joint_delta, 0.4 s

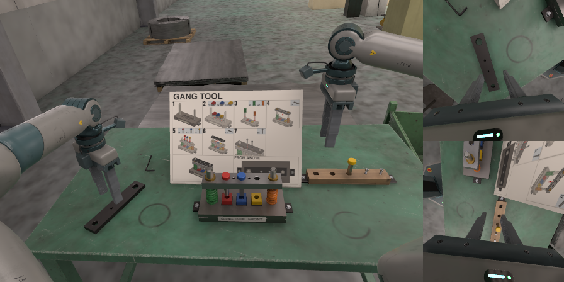R joints 116 42 -95 92 -70 101 -18, 613 -260 1043, 0 1 -100, 94 -35 0, 43. L joints 118 38 -123 73 -64 83 -25, 708 355 939, -1 0 -100, -78 -62 1, 57. Torso joints 562. Base. Camera 45 193 1485, 82 -18 -54, -26 -96 -7

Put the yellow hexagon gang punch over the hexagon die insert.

R484586475503458496410501 L464471496442502478543500 B500500500
